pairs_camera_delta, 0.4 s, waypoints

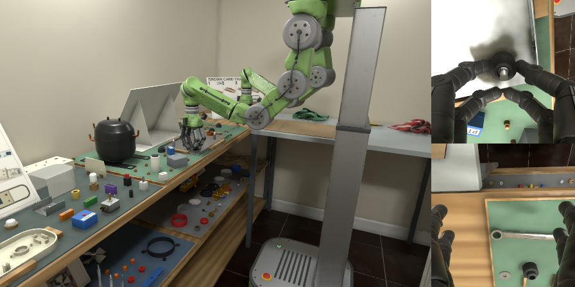R 170 -138 1711, -2 96 29, -42 26 -87, 126, tips 18 -74 147, 18 74 147, -18 74 147, -18 -74 147. L -99 15 1281, 0 97 26, 77 17 -62, 26, tips 18 20 146, 18 -22 147, -18 -9 142, -18 9 142. Base. Camera 1248, 2 -96 -29

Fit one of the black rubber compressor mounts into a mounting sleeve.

R: position x=+0 y=+0 z=+0 | L: position x=+0 y=+3 z=+1 rotation rx=+0.0 ry=+0.0 rz=+0.1 grip=+2 thumb thumb_x=+0 thumb_y=+2 thumb_z=+0 index index_x=+0 index_y=-1 index_z=+0 middle middle_x=+0 middle_y=-2 middle_z=+0 ring ring_x=+0 ring_y=+2 ring_z=+0 | base forward=+0 left=+0 turn_left=+0.0
